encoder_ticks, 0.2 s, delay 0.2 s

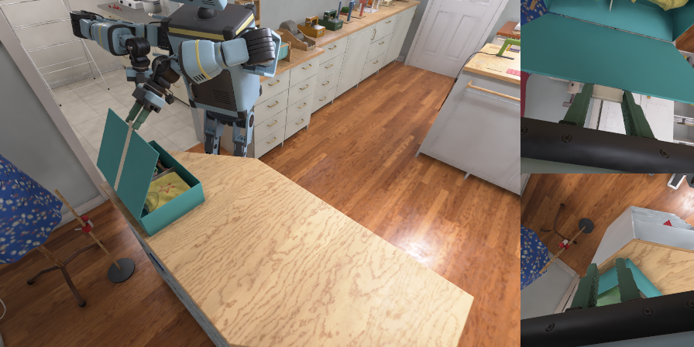R joints 123 50 -103 142 92 -86 53, 308 -199 250, 19 -8 -98, -60 78 -18, 24. L joints 127 23 -112 102 61 -49 74, 577 22 335, 72 -30 -63, 39 92 1, 40. Torso joints 504. Base. Camera 1084 699 818, -66 -28 -70, -39 92 0
3450,2617,880,3664,3091,1067,2649,24,3489,2314,772,3211,2740,1491,2888,40,504,0,0,2048

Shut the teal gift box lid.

3451,2617,881,3664,3092,1066,2648,24,3495,2312,767,3212,2742,1494,2889,38,504,0,0,2048
